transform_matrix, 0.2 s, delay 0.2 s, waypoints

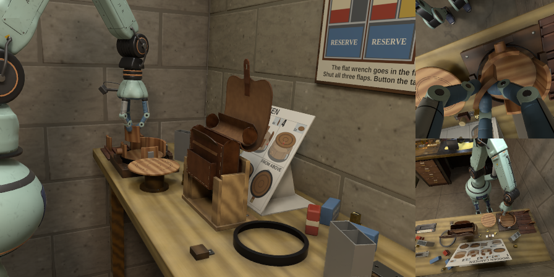R 377 124 143, -3 -3 -100, 88 47 -4, 9, tips 0 -14 146, 10 6 145, -10 7 145. Base. Camera -121 -909 377, 60 77 -23, 79 -61 4
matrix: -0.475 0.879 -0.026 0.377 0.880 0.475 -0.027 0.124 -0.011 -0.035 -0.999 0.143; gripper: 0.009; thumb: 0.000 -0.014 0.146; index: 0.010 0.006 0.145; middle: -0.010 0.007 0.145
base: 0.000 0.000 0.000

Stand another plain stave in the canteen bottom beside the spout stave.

matrix: -0.540 0.841 -0.032 0.371 0.842 0.539 -0.033 0.114 -0.010 -0.045 -0.999 0.135; gripper: 0.000; thumb: 0.000 -0.012 0.145; index: 0.009 0.005 0.145; middle: -0.009 0.005 0.145
base: -0.001 0.000 0.000
